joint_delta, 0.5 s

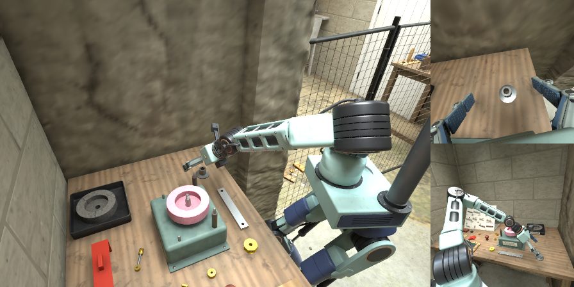R joints -63 55 -74 130 -119 -15 11, 493 -134 892, 36 -57 -74, -86 -52 -1, 138. Torso joints 306. Base. Camera 474 648 1527, -3 -82 -58, -100 4 0

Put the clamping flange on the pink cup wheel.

R553486584505545570470460 B500500500
